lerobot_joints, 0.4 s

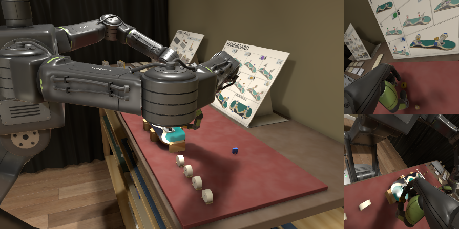R joints 87 45 -89 92 124 -79 -77, 429 -145 84, 0 0 -100, -50 86 0, 6, tips 18 32 106, 18 61 108, 6 44 63, -10 42 56, -22 42 51. L joints 101 36 -120 90 60 -72 105, 585 250 34, 0 -1 -100, -76 -65 0, 16, tips 17 -25 106, 17 -69 108, 6 -43 74, -10 -40 66, -21 -39 60. Torso joints 402. Base. Camera 136 -851 425, 31 88 -36, 94 -34 -1
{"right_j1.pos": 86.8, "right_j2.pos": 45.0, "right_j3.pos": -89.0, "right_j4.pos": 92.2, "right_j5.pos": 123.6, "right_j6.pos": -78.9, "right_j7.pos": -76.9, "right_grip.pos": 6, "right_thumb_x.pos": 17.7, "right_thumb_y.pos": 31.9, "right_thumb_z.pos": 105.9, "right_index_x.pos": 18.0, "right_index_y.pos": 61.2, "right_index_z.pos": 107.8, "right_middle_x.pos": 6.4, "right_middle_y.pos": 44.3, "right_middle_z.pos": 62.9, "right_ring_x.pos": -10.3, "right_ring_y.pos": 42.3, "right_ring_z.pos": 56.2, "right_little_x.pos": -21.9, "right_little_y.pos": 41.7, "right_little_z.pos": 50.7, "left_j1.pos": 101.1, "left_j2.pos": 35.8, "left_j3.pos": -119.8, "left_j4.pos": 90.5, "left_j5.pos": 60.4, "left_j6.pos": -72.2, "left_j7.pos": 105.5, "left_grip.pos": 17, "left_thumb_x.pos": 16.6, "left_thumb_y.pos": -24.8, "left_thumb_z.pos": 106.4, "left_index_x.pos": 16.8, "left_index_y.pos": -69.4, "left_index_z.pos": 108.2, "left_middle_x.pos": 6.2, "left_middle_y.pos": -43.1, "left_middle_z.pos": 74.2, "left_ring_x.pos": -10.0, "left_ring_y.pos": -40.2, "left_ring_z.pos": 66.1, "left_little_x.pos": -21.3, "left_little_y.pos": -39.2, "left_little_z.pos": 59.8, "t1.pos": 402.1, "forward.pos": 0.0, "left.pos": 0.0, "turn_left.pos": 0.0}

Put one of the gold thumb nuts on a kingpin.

{"right_j1.pos": 87.7, "right_j2.pos": 28.7, "right_j3.pos": -87.3, "right_j4.pos": 84.8, "right_j5.pos": 124.9, "right_j6.pos": -92.3, "right_j7.pos": -90.7, "right_grip.pos": 0, "right_thumb_x.pos": 18.1, "right_thumb_y.pos": 34.8, "right_thumb_z.pos": 104.2, "right_index_x.pos": 19.2, "right_index_y.pos": 54.1, "right_index_z.pos": 104.6, "right_middle_x.pos": 6.4, "right_middle_y.pos": 44.4, "right_middle_z.pos": 62.9, "right_ring_x.pos": -10.5, "right_ring_y.pos": 42.5, "right_ring_z.pos": 56.1, "right_little_x.pos": -21.5, "right_little_y.pos": 41.7, "right_little_z.pos": 50.5, "left_j1.pos": 101.2, "left_j2.pos": 35.9, "left_j3.pos": -119.8, "left_j4.pos": 90.6, "left_j5.pos": 60.4, "left_j6.pos": -72.2, "left_j7.pos": 105.4, "left_grip.pos": 17, "left_thumb_x.pos": 16.6, "left_thumb_y.pos": -24.6, "left_thumb_z.pos": 106.4, "left_index_x.pos": 16.4, "left_index_y.pos": -69.4, "left_index_z.pos": 108.1, "left_middle_x.pos": 6.2, "left_middle_y.pos": -43.3, "left_middle_z.pos": 73.7, "left_ring_x.pos": -10.0, "left_ring_y.pos": -40.2, "left_ring_z.pos": 66.1, "left_little_x.pos": -20.9, "left_little_y.pos": -39.2, "left_little_z.pos": 59.7, "t1.pos": 401.5, "forward.pos": 0.1, "left.pos": 0.0, "turn_left.pos": 0.0}
